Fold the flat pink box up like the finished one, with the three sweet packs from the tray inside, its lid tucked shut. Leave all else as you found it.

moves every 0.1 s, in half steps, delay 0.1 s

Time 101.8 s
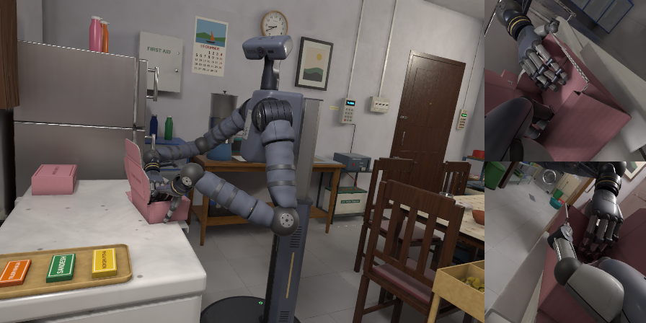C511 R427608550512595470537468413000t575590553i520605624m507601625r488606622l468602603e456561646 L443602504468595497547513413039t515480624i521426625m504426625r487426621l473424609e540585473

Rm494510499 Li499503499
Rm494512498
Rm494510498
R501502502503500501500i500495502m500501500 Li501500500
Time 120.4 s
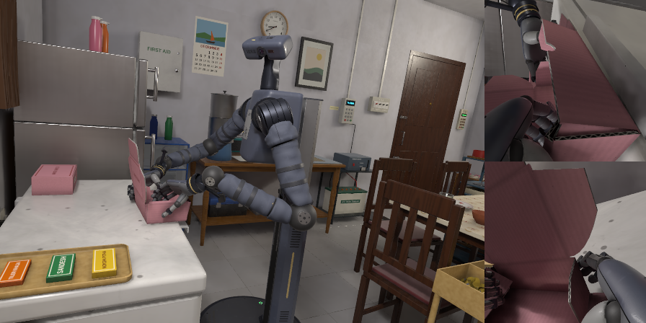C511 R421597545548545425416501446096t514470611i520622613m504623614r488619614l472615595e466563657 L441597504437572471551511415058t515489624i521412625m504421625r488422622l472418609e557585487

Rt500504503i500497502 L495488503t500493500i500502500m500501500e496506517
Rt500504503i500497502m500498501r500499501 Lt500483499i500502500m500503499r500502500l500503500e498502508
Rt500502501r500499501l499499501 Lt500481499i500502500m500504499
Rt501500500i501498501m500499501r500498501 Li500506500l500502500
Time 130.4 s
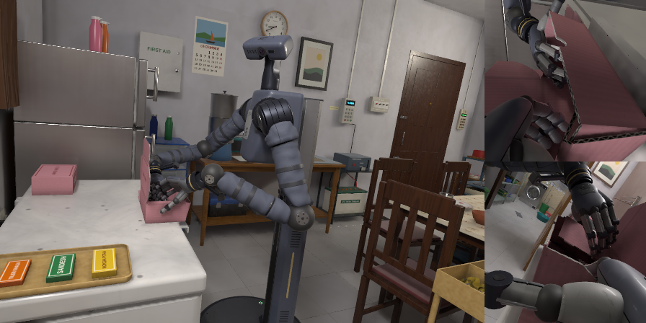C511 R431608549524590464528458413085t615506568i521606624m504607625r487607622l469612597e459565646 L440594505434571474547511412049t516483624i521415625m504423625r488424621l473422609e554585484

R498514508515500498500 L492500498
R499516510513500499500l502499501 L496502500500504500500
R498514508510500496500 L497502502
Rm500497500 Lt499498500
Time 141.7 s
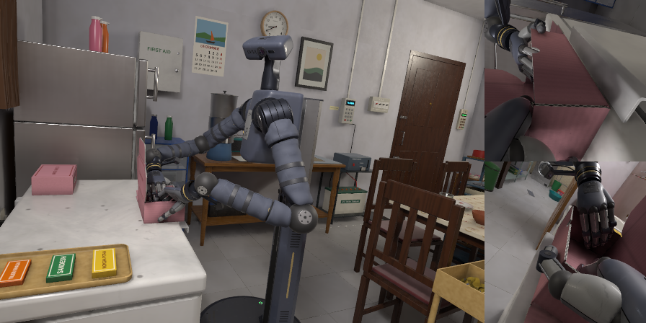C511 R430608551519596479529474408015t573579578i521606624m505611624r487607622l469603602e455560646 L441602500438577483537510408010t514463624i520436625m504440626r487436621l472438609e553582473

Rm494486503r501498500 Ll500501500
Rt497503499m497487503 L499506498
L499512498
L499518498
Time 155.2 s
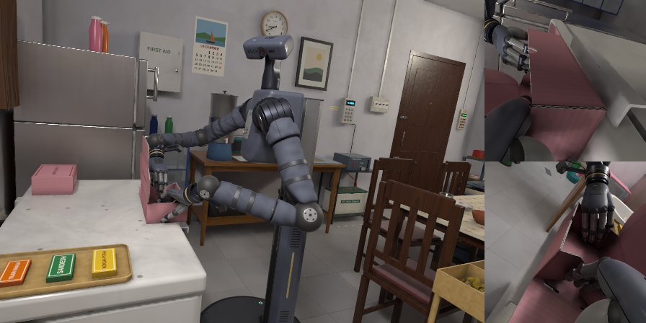C511 R426598561505599490536489408096t515488623i521605624m504606626r488606622l472601604e453552654 L444604500439578488537515408005t512462624i520442623m504442625r488440621l472440609e556579470

R471492570
R479486565492508498500e529482553
R492476559483518496500e543482565
R502472553479522497500
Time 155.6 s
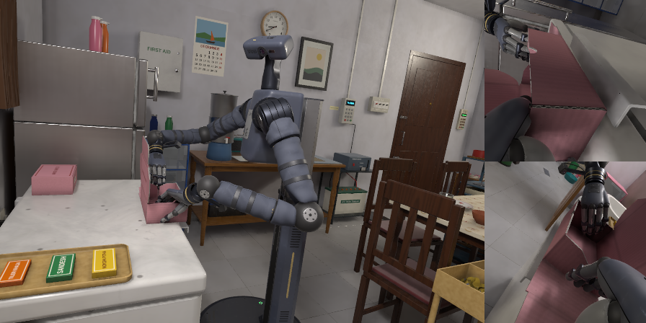C511 R421595575505599486534486407096t515488623i521606624m504606626r488606622l472601604e457548663 L444604500439578488537514408005t512462624i520442623m504442625r488440621l472440609e556579470

R507472545478524495500
R509474541478524495500
R510476539478524495500
R510476539478524495500
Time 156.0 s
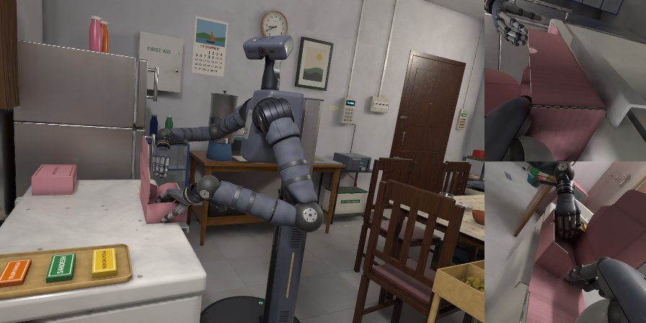C511 R423588586503595469516469406096t515488623i521606624m504606626r488606622l472601604e470545677 L444604500439578488537514408005t512462624i520442623m504442625r488440621l472440609e556579470

R510476539476524496500
R505484527483516496500
R501496509493506497500
hold
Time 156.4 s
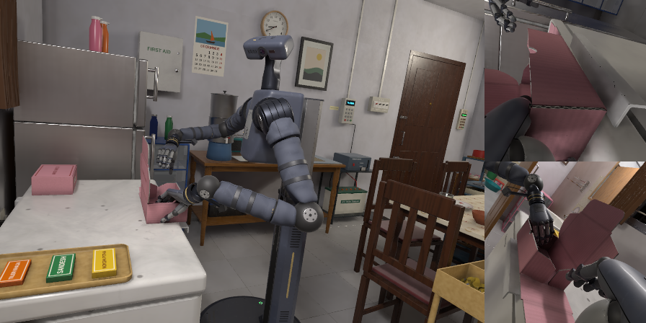C511 R426583594500589454500454411096t515488623i521606624m504606626r488606622l472601604e482541686 L444604500439578488537514408005t512462624i520442623m504442625r488440621l472440609e556579470

hold
hold
hold
R494502499
R493502497
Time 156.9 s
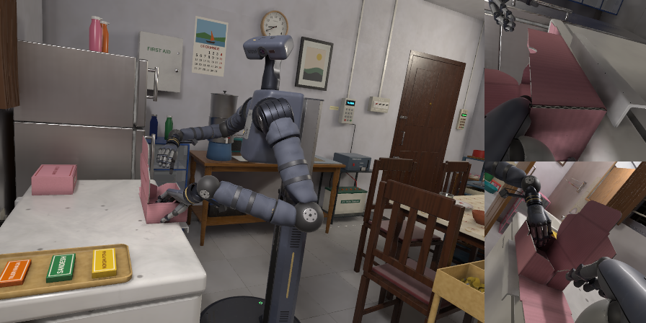C511 R426583594500589454500454411096t515488623i521606624m504606626r488606622l472601604e483541686 L444604500439578488537514408005t512462624i520442623m504442625r488440621l472440609e556579470

R493502497
hold
hold
R509532514488502500500t500501500i500499500m500499499r500499500l500498501 L496528498494502502500
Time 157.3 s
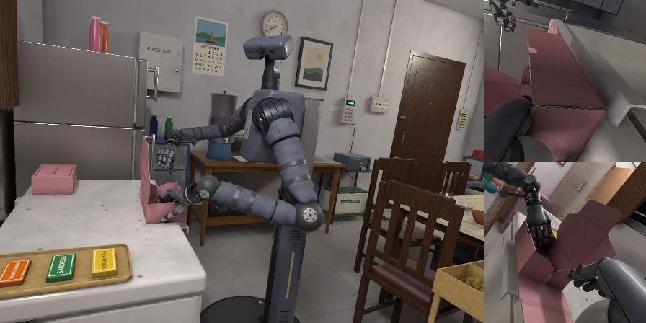C511 R426583594500589454500454411096t515488623i521606624m504606626r488606622l472601604e482541686 L444604500439578488537514408005t512462624i520442623m504442625r488440621l472440609e556579470

R521560529477504500500t500509501i500490501m500490499r500490500l500490504 L496528498490502499500
R523570537472504501500t500510501i500490501m500488500r500489500l500489505 L497528499489500497500
R522568536472504501500t500514500i500488500m500487500r500490499l500488503 L496528500490500499500
R523568533472504501500t500513500i500488500m500487500r500490500l500496500
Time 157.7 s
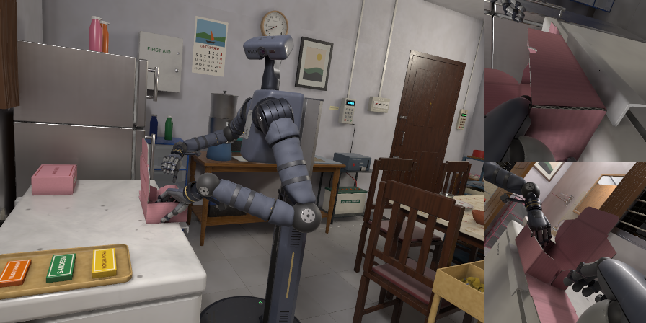C511 R430594600498579439498439421083t515497624i521596625m504596625r488596622l473589609e490546687 L444604501441579484537509408005t512462624i520442623m504442625r488440621l472439609e555580471

R524568530472504501500t500513500i500488500m500488500r500489500l500497500e547564473
R521570527475504502500t500506500i500497500m500499500r500491500l500501500e544578458
R517568520477502500500t501518499i500492500m500497500r500492500l500498500e535578447
R508560505478502499500t500502500i500498500m500499500l500497500e518572442
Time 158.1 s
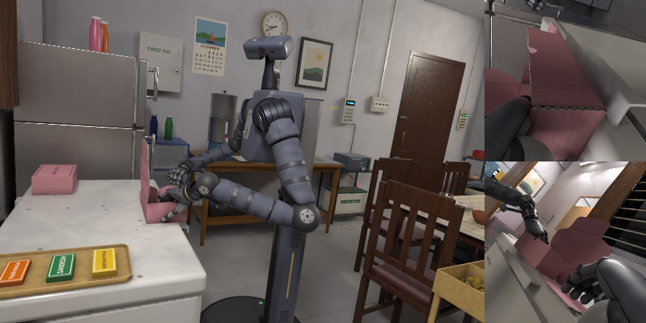C511 R436609606495565424496424435059t515511624i521585625m504586625r488584622l473585610e500559681 L444604501441579483537508407005t512462624i520442623m504442625r488440621l472439609e554580471

R500554488481500500500t501514499i500490500m500493500e504562439
R497548481484500501500t499495500i500499500m500496500e494554438
R496542479487500501500e492546442
R496526486e494526464
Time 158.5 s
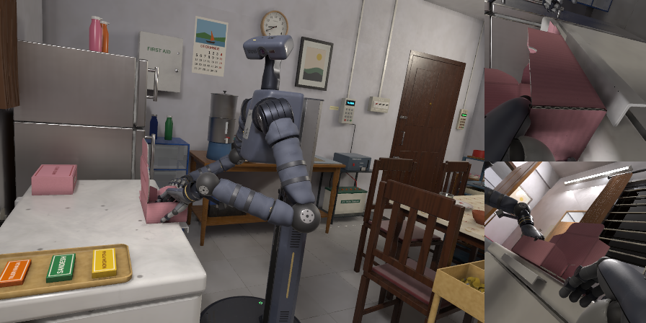C511 R437619604494553415496415448045t515519624i521578625m504580625r488581622l473582609e502574668 L444604501441579484537508407005t512462624i520442623m504442625r488440621l472439609e554580471

R497508495499498498500e498508489
Re498500501
hold
hold
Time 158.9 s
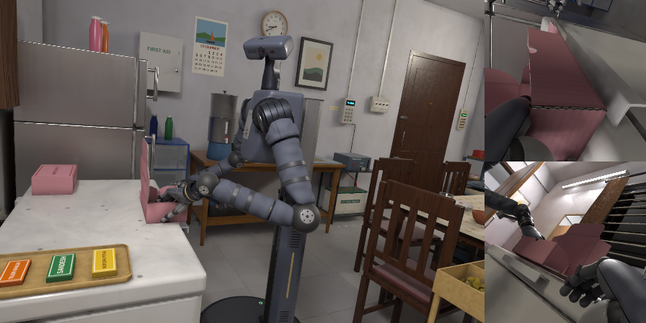C511 R437621603495551414497414449051t515514624i521580625m504580625r488581622l473582609e502577663 L444604501441579484537508407005t512462624i520442623m504442625r488440621l472439609e554581471

R496502498
R497502488
R495504470
R495506458
R496504455
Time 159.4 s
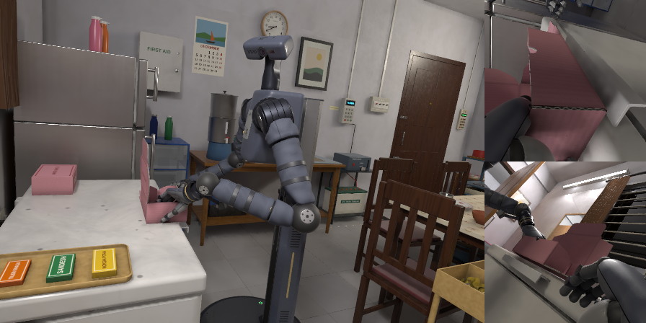C511 R437621600495551414497414449051t515514624i521580625m504580625r488581622l473582609e502578662 L444604501441579484537508407005t512462624i520442623m504442625r488440621l472439609e554580471

R496504455
R496506455
R495494465500496500500
R495474482500488500500e481492507
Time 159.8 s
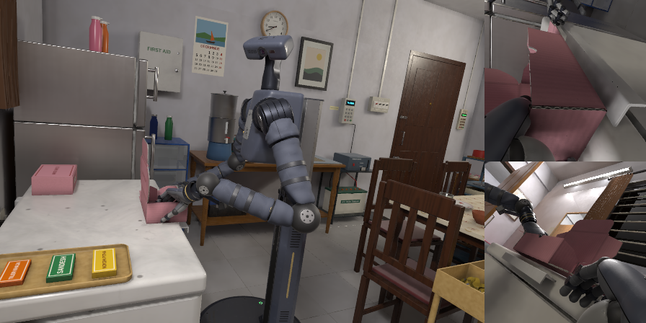C511 R437622590495551414497414449051t515514624i521580625m504580625r488581622l473582609e502580658 L444604501441579484537508407005t512462624i520442623m504442625r488440621l472439609e554580471

R494462494500482500500
R494456499500482500500
R495456496502482499500r499501500
R494456494502480499500
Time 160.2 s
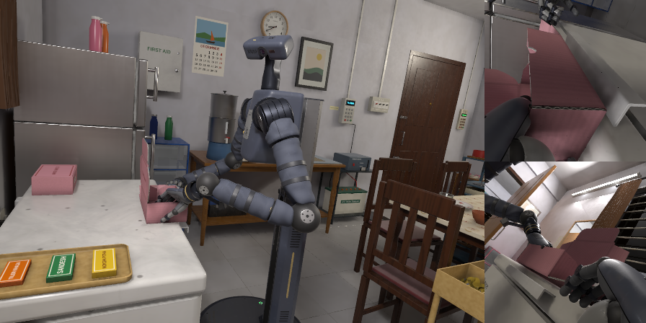C511 R437615588504551414503414449051t515514624i521580625m504580625r488580622l473582609e497578660 L444604501441579484537508407005t512462624i520442623m504442625r488440621l472440609e554580471

R497454492499478498500
R500450488499478498500r499501499
R499448487500478500500e467484507
R499446484500476500500
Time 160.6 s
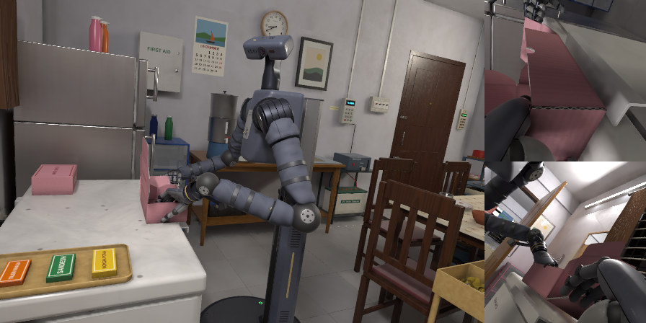C511 R438604586518551416511414450051t515514624i521580625m504580625r487579622l473582609e492576661 L444604501440579484537509407005t512462624i520442623m504442625r488440621l472440609e555580471

R500460488499482498500r500503500
R498482494499492498500
Rl500502499
hold
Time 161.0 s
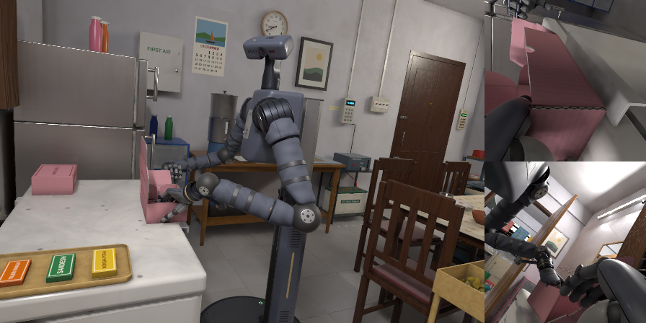C511 R439595584529551419517414452051t515514624i521580625m504580625r487581621l473581610e486573662 L444604501440579484536509407005t512462624i520442623m504442625r488440621l472440609e555580471

Rr500499501l499503499
R499496487500498500500
R506482465500496500500
R512472452502496499500
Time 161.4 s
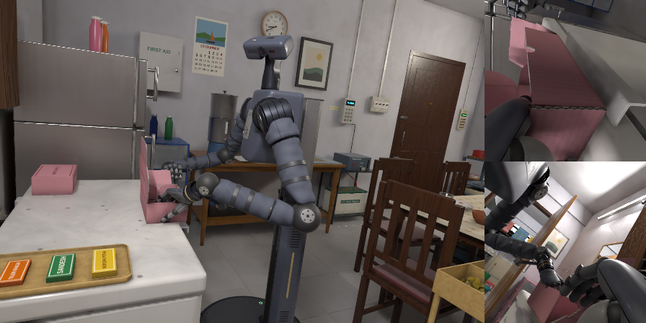C511 R439595584529551419517414452051t515514624i521580625m504580625r487581622l473582609e486573661 L444604501440579484537509407005t512462624i520442623m504442625r488440621l472440609e555580471

R513474449502496499500
R513478449
R513484449l500501501e500506493
R513488454r500499499
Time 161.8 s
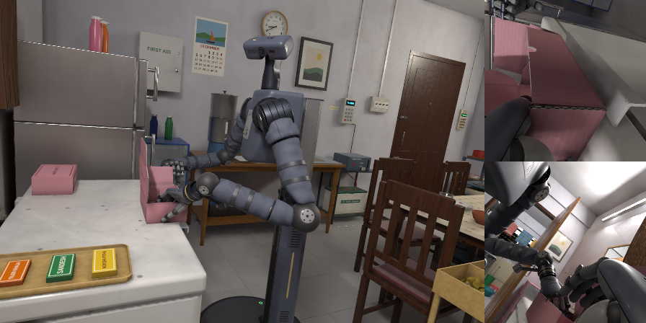C511 R443588573532551420519414452051t515514624i521580625m504580625r487581622l472583609e486575659 L444604501441579483537508407005t512462624i520442623m504442625r488440621l472440609e554580471

R511492458
R503504486
R486518537r500501500l499501500
R474528571500502500500
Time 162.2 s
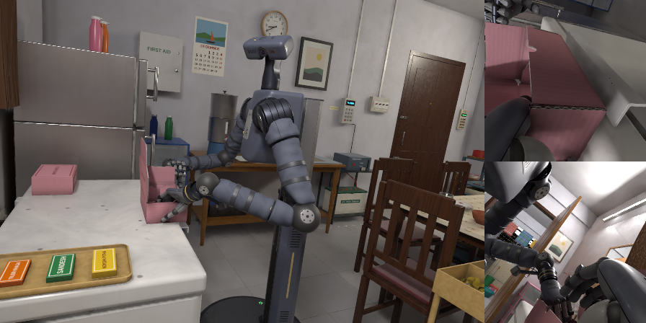C511 R446587566532551420518414452051t515514624i521580625m504580625r488580621l473584610e487576658 L444604501441579484537509407005t512462624i520442623m504442625r488440621l472440609e554580471

R471532577498504501500
R469534574498508504500l500501499e502486522
R466536573499510506500l500499499
R455528557498516508500l501499500
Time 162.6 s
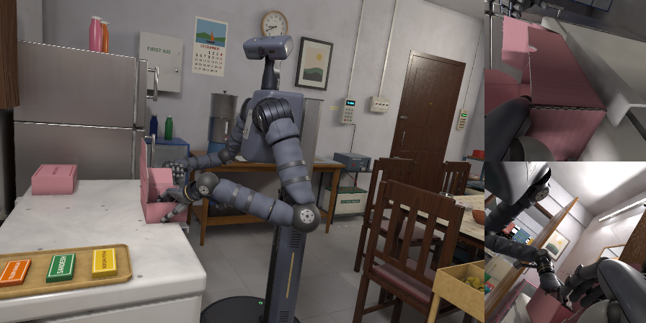C511 R440593582528550418518414453051t515514624i521580625m504580625r488581621l472584609e488574662 L444604501441579484537508407005t512462624i520442623m504442625r488440621l472440609e554580471

R439512527495526515500
R428502503495530518500
R425498493495532518500l500499500
R424496491495532518500
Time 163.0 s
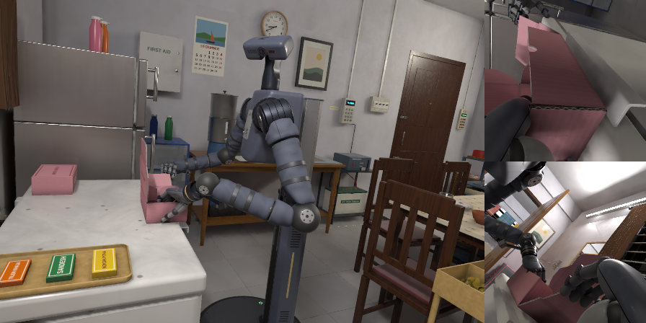C511 R427597590508549413518414453051t515514624i521580625m504580625r488581621l473583609e487574661 L444604501441579483537508407005t512462624i520442623m504442625r488440621l472440609e554581471

R426494492495532518500e491508482
R443498496496526512500
R472500496
hold
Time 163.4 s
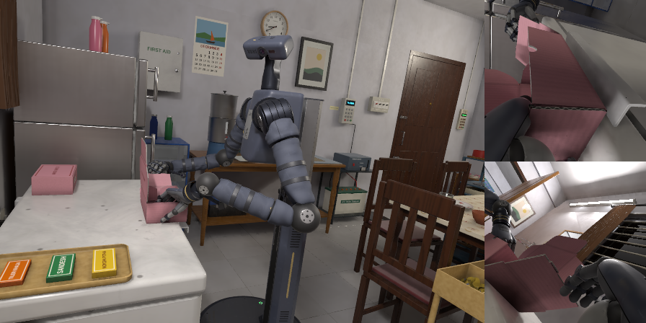C511 R412595589482545412518414452051t515514624i521580625m504580625r488581621l473582609e486576657 L444604501441579483537508407005t512462624i520442623m504442625r488440621l472440609e554580471

hold
R497502499500500500500
R497502488498506504500
R496502467496516509500
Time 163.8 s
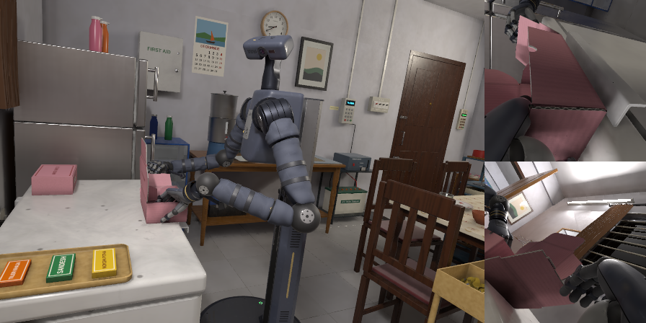C511 R411595589480544412518414453051t515514624i521580625m504580625r488581621l473582609e485576657 L444604501441579483537508407005t512462624i520442623m504442625r488440621l472440609e554580471

R498500452496522512500
R504496443496520512500
R510494441496518509500e537522479
R510494441497516507500e534518479
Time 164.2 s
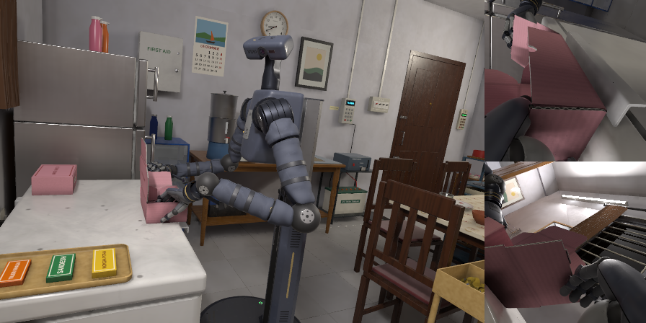C511 R411594578464539415519414453051t515514624i521580625m504580625r488581621l473582609e493581653 L444604501441579484537508407005t512462624i520442623m504442625r488440621l472440609e554580471

R511492446497512507500e527516479
R512488452
R512488455
R510486456
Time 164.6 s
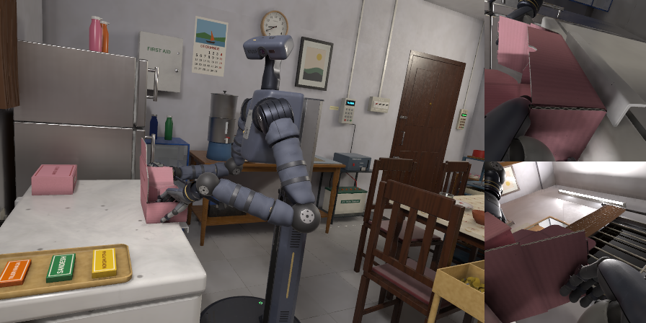C511 R414591567457536417519414453051t515514624i521579625m504580625r488581621l473583609e498584649 L444604501441579484537508407005t512462624i520442623m504442625r488440621l472440609e554580471

R511486458i501501500
R511484458
R509490459503500501500
R510500463508500502500i500502500
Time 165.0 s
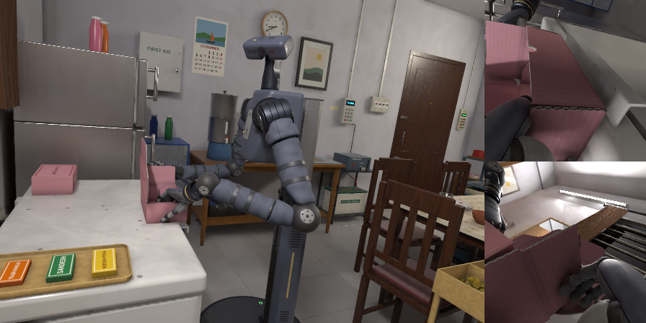C511 R417588558457536417519414452051t515514624i521579625m504580625r488581621l473583609e500586646 L444604501441579484537509407005t512462624i520442623m504442625r488440621l472440609e554580471

R509504469511500503500
R509508469512500504500e493496507
R508508467512500504500i501503500
R509508466512498504500i501504501
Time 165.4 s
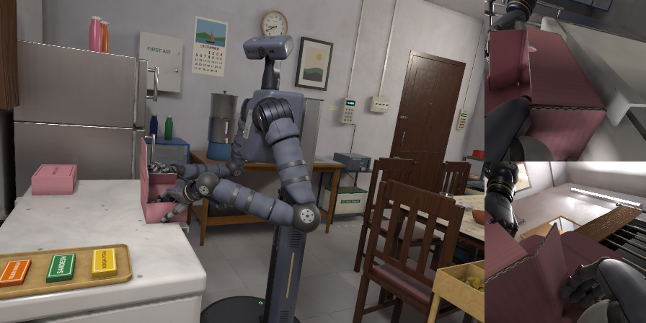C511 R420588552455541421521419446050t515514624i520578625m504580625r488581621l473583609e499586646 L444604501441579484537508407005t512462624i520442623m504442625r488440621l472440609e554580471

R507508470516498507500
R503510479525500510500
R501508487532500510500i501500500
R501508490534500512500
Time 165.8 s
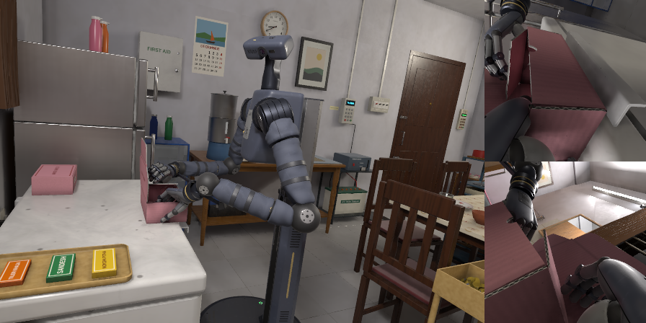C511 R422590547453550427526429434052t515514624i521582626m504580625r488581621l473583609e495584648 L444604501441579483537508407005t512462624i520442623m504442625r488440621l472440609e554580471

R498508489534500512500i501499500e444458542
R500508488534500512500e440456536
R501508490532498513500i501498500e447462524
R501510490531498511500
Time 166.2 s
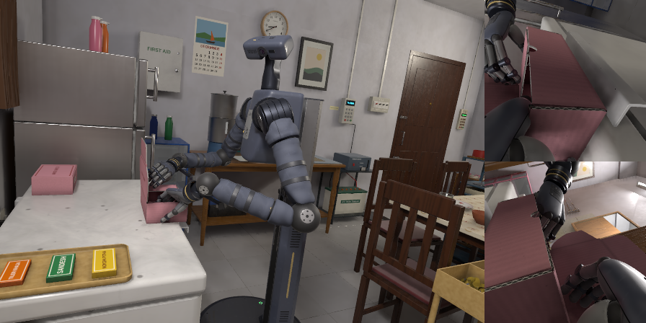C511 R422591545447562442532451419052t515514624i521582626m504580625r488581621l473583609e483575657 L444604501441579483537508407005t512462624i520442623m504442625r488440621l472440609e554580471

R499512491532500510500i501498500
R499512491534500512500
R497510492534500512500
R497512492534500512500i500499500
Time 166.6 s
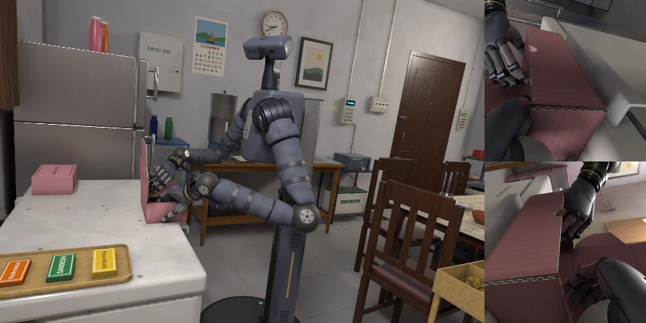C511 R423593544441569457536475410051t515514624i522580626m504580625r488581621l473583609e477573656 L444604501441579483537508407005t512462624i520442623m504442625r488440621l472440609e554581471

R496510493525500510500
R495506496512502504500
hold
hold
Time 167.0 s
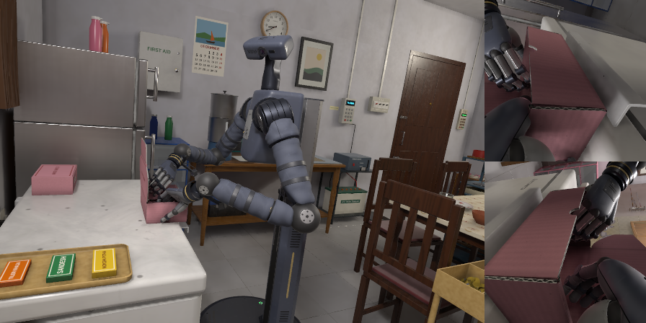C511 R423594544437571468536490407051t515514624i521580625m504580625r488581621l473583609e475574651 L444604501441579483537508407005t512462624i520442623m504442625r488440621l472439609e554581471

R499514506506498487500t500504500m500496500r500496500l500496500
R500522512510496475500t500505500m500495500r500495500
R496522512512496471500i500499500m500495500l500496500
R493518511512498471500t500504500i500499500m500495500r500496500l500496500
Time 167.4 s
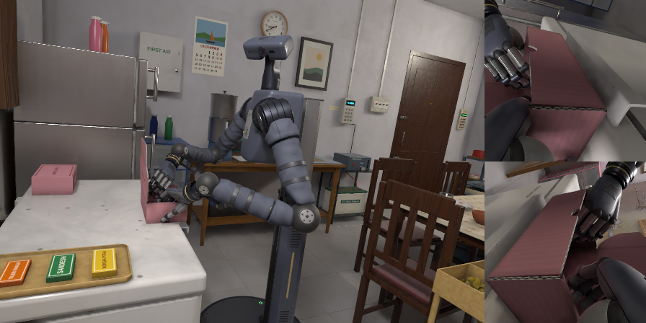C511 R424597546446579470537490407046t515517624i521581626m504576625r488577621l473579609e473573651 L444604501441579484537508407005t512462624i520442623m504442625r488440622l472439609e554581471

R492514510511498469500t500504500i500499500m500495500r500496500l500496500
R492512510513496468500m500501500r500496500l500495500
R492512510512496471500t500503500m500501500r500496500l500495500
R493512507511498472500t500503500i500501500r500496500l500495500
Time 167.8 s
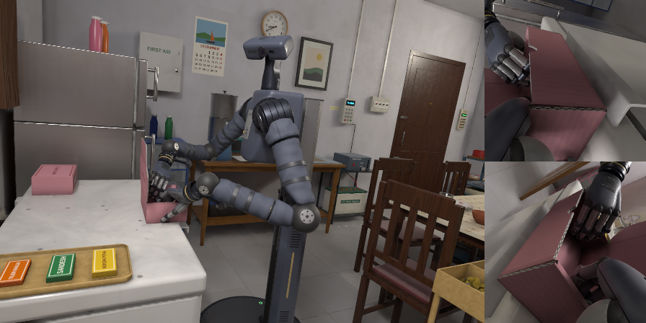C511 R424600548467592477537491407042t515521624i521580626m504576625r488572621l473574609e466569649 L444604501441579484537508407005t512462624i520442623m504442625r488440622l472439609e554581471

R493512507505498482500t500503500r500501500l500495500
R493510507500500493500t500503500l500495500
R494508506t500503500l500495500
Rt500503500r500500501l500500499
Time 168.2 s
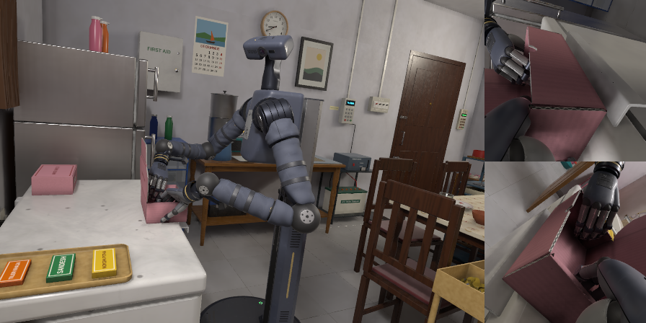C511 R424602550477595479537489408039t515525624i521581626m504577625r487574621l472569609e463568647 L444604501441579484537508407005t512462624i520442623m504442625r488440622l472439609e554581471

Rt500503500m500499500r500500501l501500500
Rt500503500r500499500
Rt500503500r500499499l500499500
Rt500503500m501499500l500499500
hold
Rt500502500r500499500
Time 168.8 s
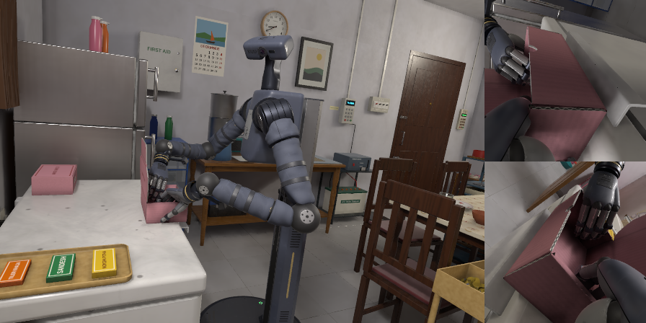C511 R424602550477595479537489408034t515530624i521581626m504578626r487576622l472571609e463568647 L444604501441579484537508407005t512462624i520442623m504442625r488440622l472439609e554581471

Rt500497500r501500500l500503500
Rt500506498i500495500m500496499r500499500l500504500
Rt502520493i500488498m500493498r500497499
Rt504532486i499481497m500489497r500495499
Rt504527486i499481496m500488497r500495499l500499500
Rt503525487i499481496m500488497r500495499
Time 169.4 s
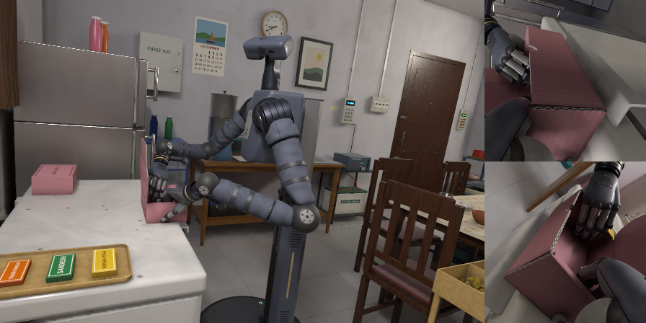C511 R424602550477595480537489408021t516540621i521577625m504576625r487574621l472575609e463568647 L444604501441579484537508407005t512462624i520442623m504442625r488440622l472439609e554581471

Ri500481496
Rt503525487m501488497l500498500
Rt503526487i500483496m501489498r501496500
Rr501496500l500498500
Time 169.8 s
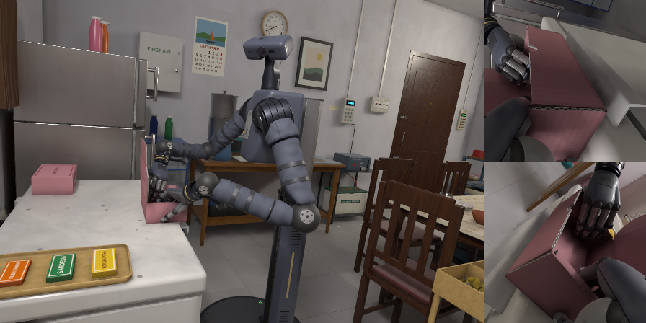C511 R423602551477595480537489408014t516542621i521572625m504572624r487572620l472573609e463568648 L444604501441579484537508407005t512462624i520442623m504442625r488440622l472439609e554581471

hold
Rt503525487i499487497m500492498r500496500l500498500
Rm500493498r500496500l500498500
Rt503524487i500490497m500493498l500498500
